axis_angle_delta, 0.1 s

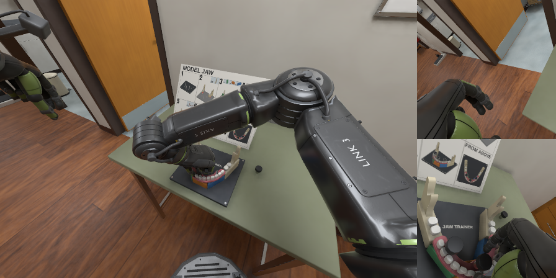R 374 14 954, 1 0 -100, 40 -92 1, 19, tips 14 22 124, 15 71 125, 7 43 72, -10 40 62, -22 40 56. L 434 371 1156, 1 1 -100, -86 -50 -2, 40, tips 15 -19 125, 24 -74 126, 6 -74 125, -10 -40 66, -22 -39 59. Base. Head -3 44. Camera 104 -1 1355, 72 -3 -70, -5 -100 0

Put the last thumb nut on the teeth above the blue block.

right position: 0.0 0.0 0.0; gripper: 1.9; thumb: 0.0 0.1 0.0; index: 0.0 -0.1 0.0; middle: 0.0 0.1 0.2; ring: 0.0 0.0 0.2; little: 0.0 0.0 0.2
left position: 0.0 0.0 0.0; rotation: -1.00 0.00 -0.05 0.1; thumb: 0.0 0.0 0.0; index: 0.0 0.0 0.0; middle: 0.0 -0.1 0.1; ring: 0.0 0.0 0.0; little: 0.0 0.0 0.0
base: 0.0 0.0 0.0
